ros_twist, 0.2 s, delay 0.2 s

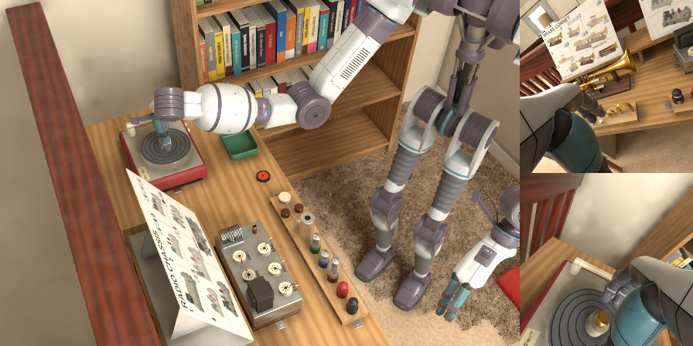R 643 -605 146, 0 -1 -100, -52 -85 1, 74, tips 22 6 153, 34 98 155, 9 102 155. L 556 356 213, 0 0 -100, -100 0 0, 119, tips 21 14 152, 30 -130 154, 6 -130 154. Base. Camera 1369 478 1404, -48 -45 -75, -68 73 0

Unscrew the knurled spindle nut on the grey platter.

right_twist: {linear: {x: 0.000, y: 0.000, z: 0.000}, angular: {x: 0.00, y: 0.00, z: 0.00}}
right_gripper: {position: 0.045}
right_thumb: {thumb_x: 0.000, thumb_y: 0.029, thumb_z: 0.001}
right_index: {index_x: 0.000, index_y: -0.005, index_z: 0.000}
right_middle: {middle_x: 0.000, middle_y: -0.017, middle_z: 0.000}
left_twist: {linear: {x: 0.000, y: 0.000, z: 0.000}, angular: {x: 0.00, y: 0.00, z: 0.00}}
left_gripper: {position: 0.119}
left_thumb: {thumb_x: 0.000, thumb_y: 0.000, thumb_z: 0.000}
left_index: {index_x: 0.000, index_y: 0.000, index_z: 0.000}
left_middle: {middle_x: 0.000, middle_y: 0.000, middle_z: 0.000}
cmd_vel: {linear: {x: 0.000, y: 0.000}, angular: {z: 0.00}}
